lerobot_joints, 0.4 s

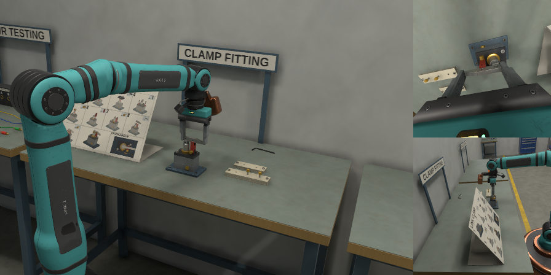R joints 17 -9 105 0 81 -17, 553 -148 992, 4 0 -100, 1 100 0, 78. Camera -683 -714 1482, 87 36 -34, 40 -91 5
{"j1.pos": 16.9, "j2.pos": -8.9, "j3.pos": 105.4, "j4.pos": 0.4, "j5.pos": 81.2, "j6.pos": -16.5, "grip.pos": 71}

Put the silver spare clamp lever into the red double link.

{"j1.pos": 16.7, "j2.pos": -8.0, "j3.pos": 104.6, "j4.pos": -0.1, "j5.pos": 83.3, "j6.pos": -16.4, "grip.pos": 62}
